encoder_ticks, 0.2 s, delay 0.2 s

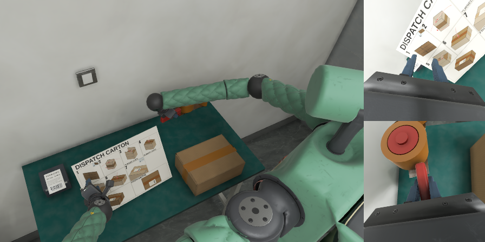R joints 61 22 -83 81 45 -112 145, 820 -131 165, 0 -58 -81, -100 -2 1, 22. L joints 84 79 -124 122 -22 -29 42, 668 431 239, 83 -24 -50, -56 -32 -77, 40. Torso joints 920. Base. Camera -6 591 1375, 48 -45 -75, -65 -76 5
2745,2303,1109,2965,2559,774,3695,22,2998,2953,635,3431,1800,1714,2523,40,920,0,0,2048

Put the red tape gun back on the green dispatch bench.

2712,2264,1080,2859,2512,821,3703,0,2927,2911,688,3271,1594,1758,2598,37,919,0,0,2048
